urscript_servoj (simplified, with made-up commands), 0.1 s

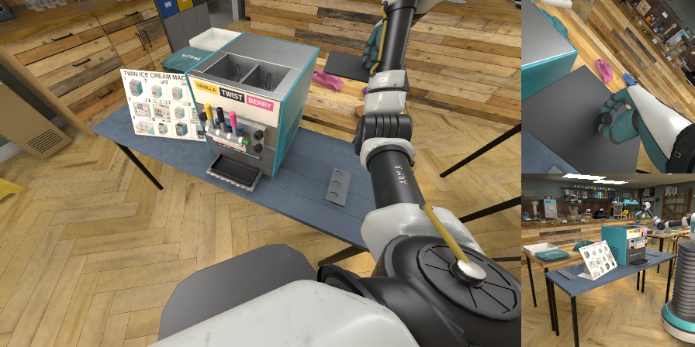R joints 71 39 71 15 -104 7, 550 -571 1138, 0 0 -100, 86 -51 0, 19, tips 15 28 124, 24 62 125, 6 63 125, -10 43 56, -22 42 51. Torso joints 299. Base. Head -20 52. Camera 97 -32 1386, 52 -21 -83, -34 -94 2
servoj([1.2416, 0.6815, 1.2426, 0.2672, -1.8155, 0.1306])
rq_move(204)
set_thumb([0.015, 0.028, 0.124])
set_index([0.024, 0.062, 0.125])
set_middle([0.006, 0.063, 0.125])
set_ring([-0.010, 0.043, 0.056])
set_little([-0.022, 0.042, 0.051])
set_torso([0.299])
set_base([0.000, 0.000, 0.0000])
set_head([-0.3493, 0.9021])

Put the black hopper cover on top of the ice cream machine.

servoj([1.3861, 0.5862, 1.1938, 0.1359, -1.8926, 0.0979])
rq_move(243)
set_thumb([0.018, 0.056, 0.113])
set_index([0.022, 0.048, 0.119])
set_middle([0.006, 0.048, 0.119])
set_little([-0.021, 0.041, 0.051])
set_base([0.000, 0.000, 0.0001])
